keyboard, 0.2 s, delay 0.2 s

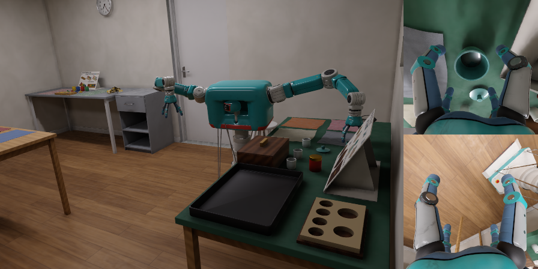R -234 455 1996, 0 100 0, 90 0 -44, 126, tips 0 -73 123, 72 0 123, 0 72 123, -72 0 123. L 759 561 1545, -1 100 -1, 34 0 -94, 111, tips 0 63 123, 63 0 123, 0 -62 123, -62 0 123. Base. Camera 635, -2 29 96, 100 8 0

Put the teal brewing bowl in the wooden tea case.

L> f12
